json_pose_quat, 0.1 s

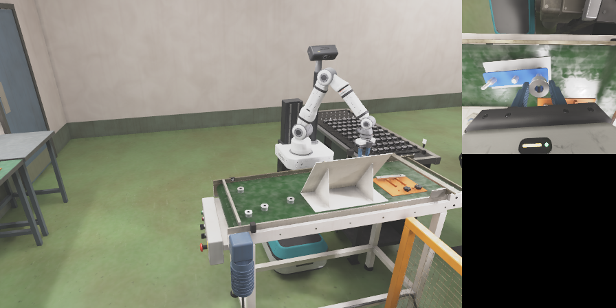R 383 270 107, 1 1 -100, -10 99 1, 40. Base. Camera 1935 -857 932, -90 17 -41, 20 98 -3
{"arm": {"position": [0.383, 0.270, 0.107], "rotation": [0.004, -0.052, 0.999, 0.003], "gripper": 0.040}, "base": [0.000, 0.000, 0.000]}

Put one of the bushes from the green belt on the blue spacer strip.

{"arm": {"position": [0.383, 0.270, 0.087], "gripper": 0.027}}
